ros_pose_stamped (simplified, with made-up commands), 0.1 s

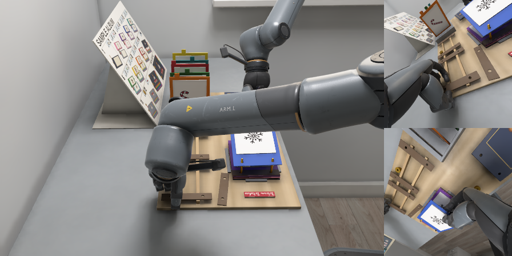R 496 -20 91, -9 96 -25, 3 -25 -97, 0, tips 17 40 123, 24 56 124, 6 55 124, -14 43 56. L 667 200 17, 0 0 -100, -30 95 0, 11, tips 17 -27 108, 26 -65 109, 6 -44 75, -13 -41 66. Base. Camera 551 816 582, 10 -84 -53, -99 -11 -1
right_pose: {position: {x: 0.4959, y: -0.0205, z: 0.0907}, orientation: {x: -0.791, y: -0.039, z: 0.029, w: 0.610}}
right_gripper: {position: 0.0000}
right_thumb: {thumb_x: 0.0171, thumb_y: 0.0397, thumb_z: 0.1231}
right_index: {index_x: 0.0243, index_y: 0.0556, index_z: 0.1241}
right_middle: {middle_x: 0.0056, middle_y: 0.0553, middle_z: 0.1236}
right_ring: {ring_x: -0.0136, ring_y: 0.0430, ring_z: 0.0561}
left_pose: {position: {x: 0.6670, y: 0.1999, z: 0.0172}, orientation: {x: 0.154, y: -0.988, z: -0.001, w: 0.002}}
left_gripper: {position: 0.0110}
left_thumb: {thumb_x: 0.0170, thumb_y: -0.0271, thumb_z: 0.1080}
left_index: {index_x: 0.0256, index_y: -0.0655, index_z: 0.1091}
left_middle: {middle_x: 0.0056, middle_y: -0.0437, middle_z: 0.0750}
left_ring: {ring_x: -0.0132, ring_y: -0.0407, ring_z: 0.0661}
base: {forward: 0.0000, left: 0.0000, turn_left: 0.000}

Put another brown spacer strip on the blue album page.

right_pose: {position: {x: 0.4962, y: -0.0204, z: 0.0906}, orientation: {x: -0.791, y: -0.039, z: 0.029, w: 0.610}}
right_gripper: {position: 0.0003}
right_thumb: {thumb_x: 0.0197, thumb_y: 0.0549, thumb_z: 0.1171}
right_index: {index_x: 0.0233, index_y: 0.0457, index_z: 0.1201}
right_middle: {middle_x: 0.0056, middle_y: 0.0488, middle_z: 0.1206}
right_ring: {ring_x: -0.0135, ring_y: 0.0430, ring_z: 0.0560}
left_pose: {position: {x: 0.6672, y: 0.1999, z: 0.0162}, orientation: {x: 0.154, y: -0.988, z: -0.002, w: 0.002}}
left_gripper: {position: 0.0072}
left_thumb: {thumb_x: 0.0170, thumb_y: -0.0321, thumb_z: 0.1080}
left_index: {index_x: 0.0246, index_y: -0.0605, index_z: 0.1091}
left_middle: {middle_x: 0.0056, middle_y: -0.0439, middle_z: 0.0746}
left_ring: {ring_x: -0.0133, ring_y: -0.0408, ring_z: 0.0662}
